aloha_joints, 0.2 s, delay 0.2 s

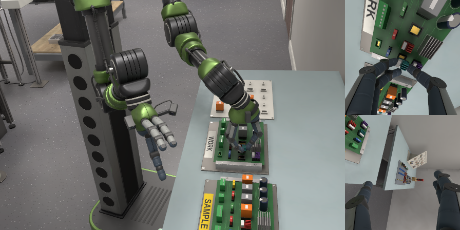R joints 44 6 129 1 -109 -1, 460 -582 258, 67 -62 -41, 30 -28 91, 126, tips 0 -75 146, 12 74 147, -12 74 147. L joints -50 43 48 -37 -80 -94, 557 -248 68, 3 -12 -99, 85 52 -3, 12, tips 0 16 145, 12 -18 147, -12 -8 144. Torso joints 693. Base. Camera 767 -1145 787, -37 75 -54, 92 39 -8
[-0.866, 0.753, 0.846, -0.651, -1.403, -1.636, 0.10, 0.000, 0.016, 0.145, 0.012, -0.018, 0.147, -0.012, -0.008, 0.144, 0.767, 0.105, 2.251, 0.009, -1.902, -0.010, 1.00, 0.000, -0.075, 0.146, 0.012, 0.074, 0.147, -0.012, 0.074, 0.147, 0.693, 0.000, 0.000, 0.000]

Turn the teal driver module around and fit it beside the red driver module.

[-0.867, 0.756, 0.819, -0.653, -1.383, -1.619, 0.00, 0.000, 0.010, 0.142, 0.012, -0.007, 0.143, -0.012, -0.008, 0.144, 0.768, 0.104, 2.250, 0.010, -1.901, -0.010, 1.00, 0.000, -0.075, 0.146, 0.012, 0.074, 0.147, -0.012, 0.074, 0.147, 0.693, 0.000, 0.000, 0.000]
